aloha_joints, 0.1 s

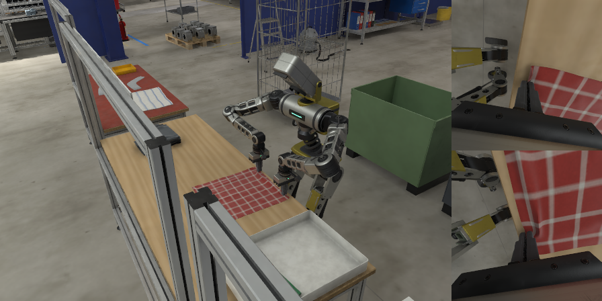R joints 64 47 -100 134 -123 83 7, 252 -142 814, -1 0 -100, 99 -11 -1, 3. L joints 82 36 -116 127 -114 70 0, 287 113 814, 0 -1 -100, 99 -11 0, 2. Torso joints 415. Base. Camera 1315 1222 1977, -45 -73 -51, -83 55 -6
[1.436, 0.634, -2.019, 2.211, -1.995, 1.218, -0.001, 0.02, 1.109, 0.821, -1.739, 2.344, -2.146, 1.442, 0.122, 0.02, 0.415, 0.000, 0.000, 0.000]

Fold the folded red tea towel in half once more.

[1.463, 0.635, -1.998, 2.229, -1.949, 1.245, -0.003, 0.04, 1.134, 0.830, -1.714, 2.362, -2.096, 1.463, 0.116, 0.04, 0.415, 0.000, 0.000, 0.000]
